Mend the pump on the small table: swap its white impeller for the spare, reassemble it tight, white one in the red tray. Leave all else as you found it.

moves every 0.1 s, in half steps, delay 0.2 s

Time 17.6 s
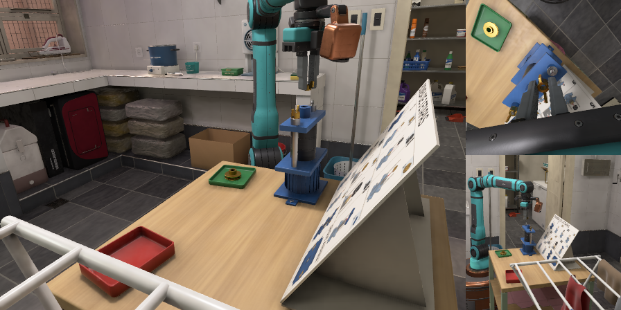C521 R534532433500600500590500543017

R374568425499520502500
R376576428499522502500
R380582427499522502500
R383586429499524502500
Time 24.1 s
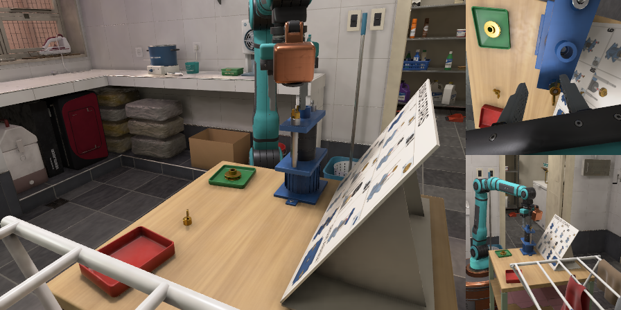C521 R521539414500600500600500493050

R469498444500528502500
R499498435500528502500
R536498452500530502500
R560496483500530500500
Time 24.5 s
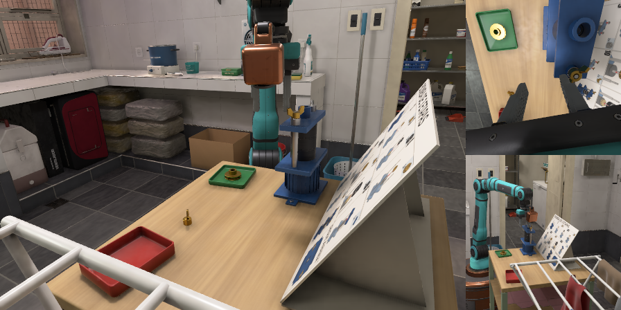C521 R512539410500600500597500474050

R567496528500530500500
R557496562498528501500
R527496580497528499500
R492496578499528498500
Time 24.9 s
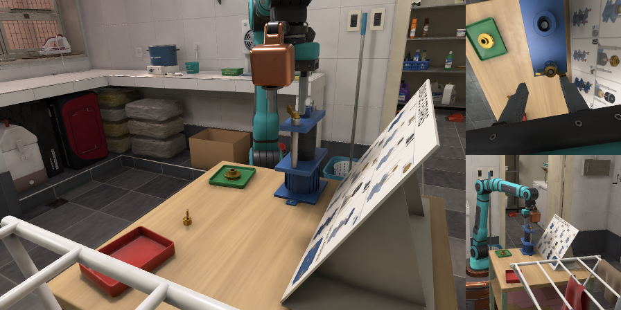C521 R520539408500600500590500457050

R458496548499530498500
R439498511502530499500
R443498473500530500500
R459498448500528500500
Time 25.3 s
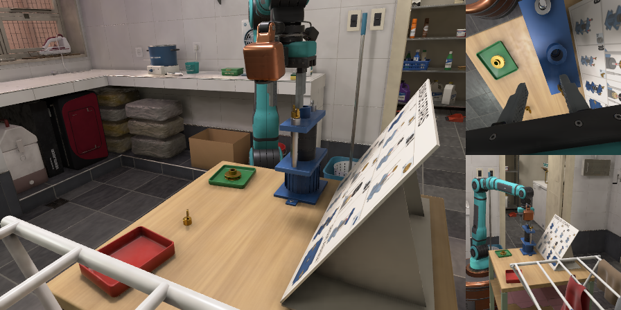C521 R521539419500600499583500444051

R496498441501528502500
R531498451501530501500
R564496483500530500500
R578496517499530501500
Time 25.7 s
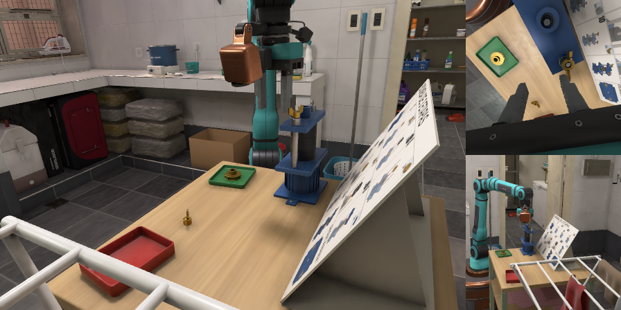C521 R514539411500600500571500429049

R565496553498528499500
R540496572500528500500
R498496568500528500500
R462496550500530500500
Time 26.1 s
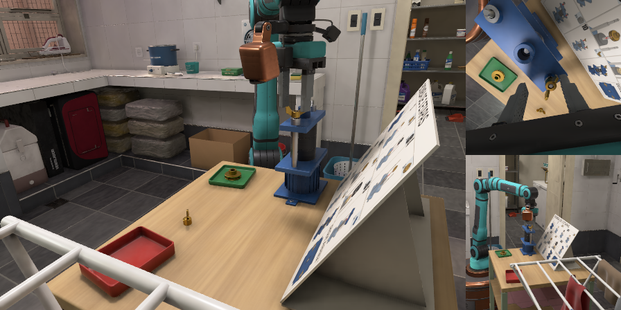C521 R525539414500600500557500418050

R438496514500530500500
R435498481501530498500
R457498450500528500500
R491500440500528500500
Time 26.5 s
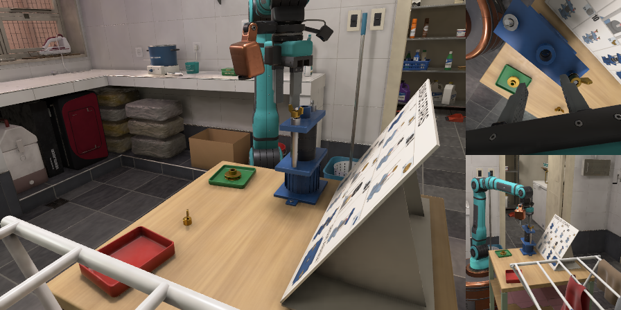C521 R521539421500600500543500410050

R536498451499528502500
R568498472500530500500
R581496507500530500500
R576496537500530500500
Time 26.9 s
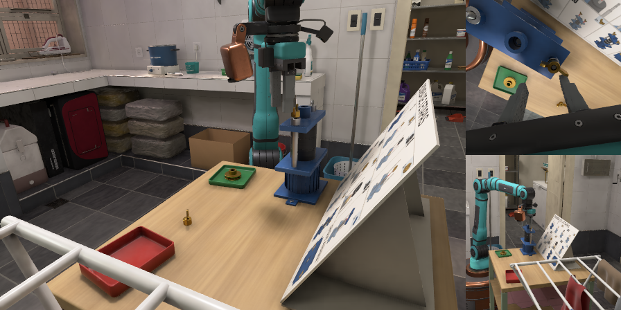C521 R519539412500600500526500403050

R540496558500528500500
R501496565498528500500
R459496548500528498500
R436496524500530498500
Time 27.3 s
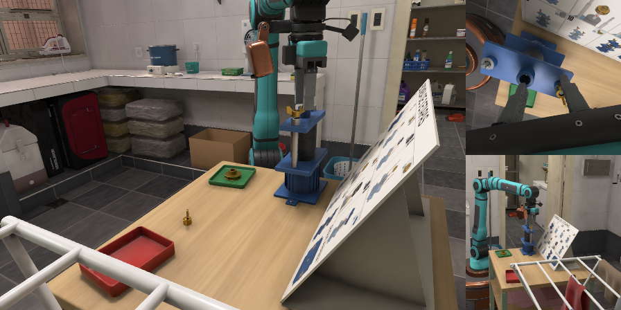C521 R530539416499600500510500400051

R436498487502530500500
R453498459500530500500
R494498440500530500500
R533498442500528500500
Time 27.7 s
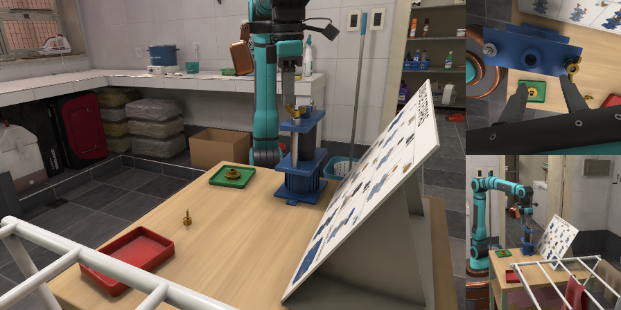C521 R521538420500600500490500400050

R563498465500528502500
R574498493500528502500
R556496509498520500500
R530496510
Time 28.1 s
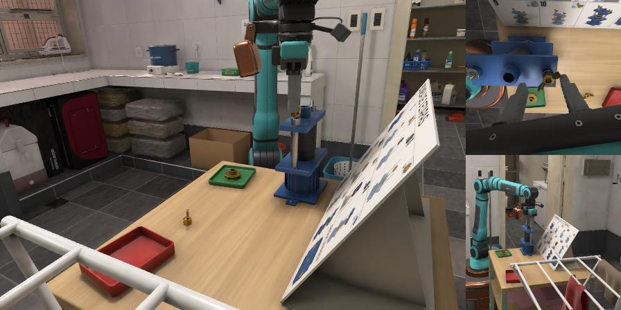C521 R526538411500600500473500404050

R508498506499502498500
hold
hold
R480500492500506500500
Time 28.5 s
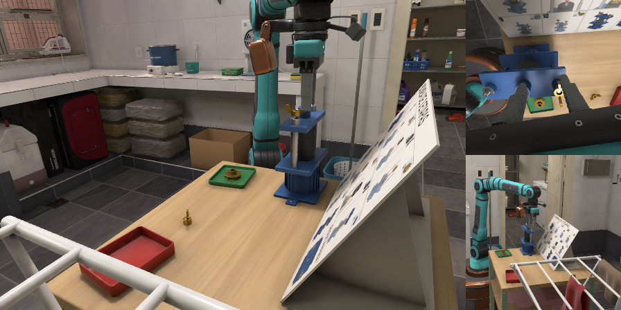C521 R531538412500600500467499406050

R462502484500510500500
R455510480500512500500
R466516485500508500500
R483512494500506500500
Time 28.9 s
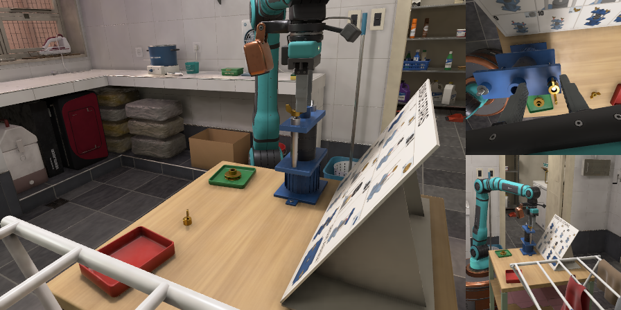C521 R528539410500600500464500407050

R494506500500502500460
R499500503500500500460
R499498503500500500460
R499496503500500500475
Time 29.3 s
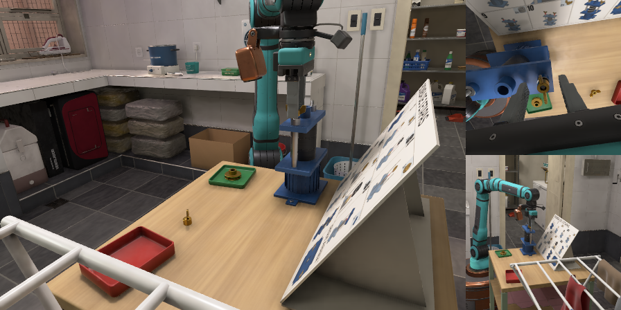C521 R524541409500600500461500408036

hold
hold
R499496503500492500500
R499494503498456501500
R499494503498412501500
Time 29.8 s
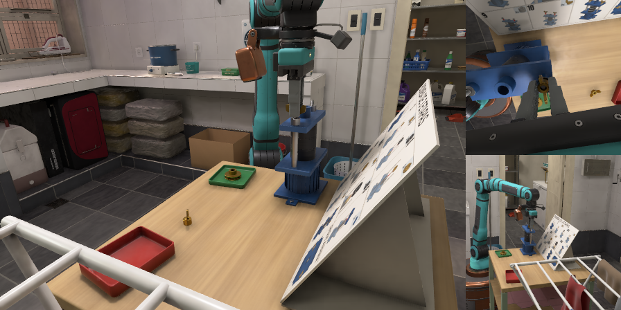C521 R524541409500600500461500408017

R499492503500378500500
R498490502500366500500
R498490502498364500500
R500490502498364500500
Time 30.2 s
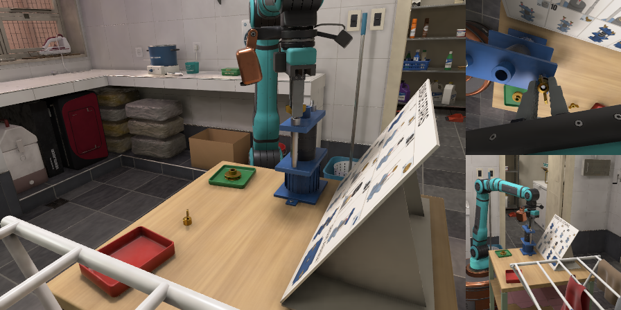C521 R524541409500600501510500401017

R499490502498366499500
R499490502498366499500
R500490500499366499500
R500490500499364498500
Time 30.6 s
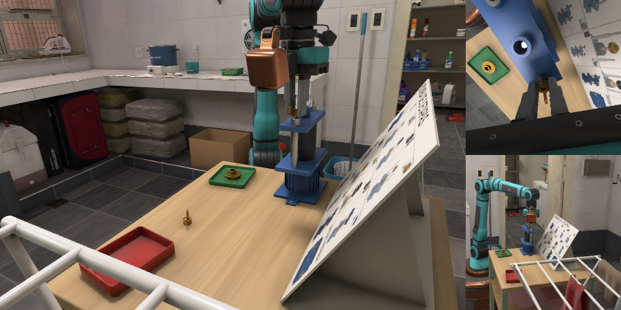C521 R524541409500600500579500439017

R500490500500364500500
R498496502500372500500
R500498502500410500500
R500498502498452500500
